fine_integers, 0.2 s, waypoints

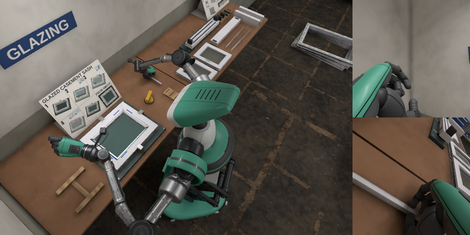R 554 -500 0, 1 -1 -100, -34 -94 0, 3, tips 18 34 105, 19 59 108, 6 43 68, -10 40 61, -21 40 55. L 603 292 393, 89 -24 -40, -46 -51 -73, 11, tips 17 -29 106, 18 -65 107, 6 -44 74, -10 -40 66, -21 -39 60. Base. Camera 21 559 1263, 14 -53 -84, -94 -34 5
55392,-50045,-4,30873,-5469,148,286,1803,3358,10546,1893,5946,10760,631,4342,6846,-954,3991,6085,-2058,3985,5468,60297,29191,39279,-19657,13159,-14733,1068,1743,-2865,10647,1752,-6503,10734,642,-4363,7368,-988,-3989,6603,-2104,-3886,5969,0,0,0

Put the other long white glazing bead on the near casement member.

55246,-49747,3574,30875,-5479,162,0,1873,4123,10200,2024,5075,10287,632,4341,6639,-958,3991,5872,-2057,3979,5291,60252,29206,39310,-19643,13158,-14733,1063,1782,-2807,10683,1812,-6516,10728,640,-4373,7388,-991,-3992,6602,-2158,-3870,5973,1,-2,-1
